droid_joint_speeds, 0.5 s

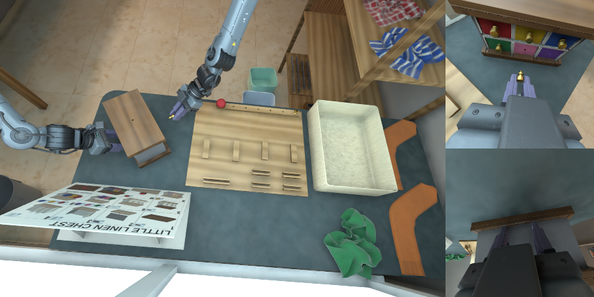R joints -6 19 -24 59 -53 -18 140, 205 -122 46, -9 61 -79, -99 -15 0, 50. L joints 8 37 -82 73 -9 9 8, 180 98 65, 8 -71 -70, -99 -11 0, 14. Torso joints 717. Base. Camera 637 55 796, -32 21 -92, 39 92 7

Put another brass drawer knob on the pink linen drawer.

[0.00, 0.00, 0.00, 0.00, 0.00, 0.00, 0.00, 0.47, -0.03, -0.23, 0.02, -0.18, 0.05, 0.06, -0.02, 1.00, 0.000, 0.000, 0.000, 0.000]
